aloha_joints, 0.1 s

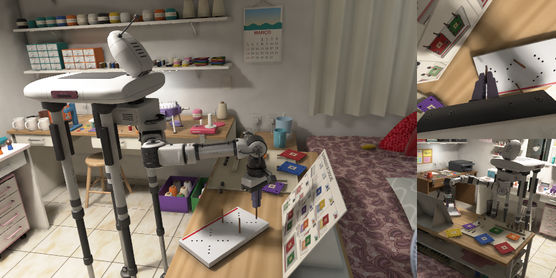R joints 67 100 -87 82 98 -94 47, 766 -250 106, 0 -1 -100, -51 -86 1, 5. Torso joints 555. Base. Camera 923 -1232 723, -30 89 -34, 95 30 -5
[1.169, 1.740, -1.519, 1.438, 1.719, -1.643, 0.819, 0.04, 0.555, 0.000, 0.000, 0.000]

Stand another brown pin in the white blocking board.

[1.176, 1.720, -1.524, 1.453, 1.711, -1.630, 0.825, 0.00, 0.555, 0.000, 0.000, 0.000]
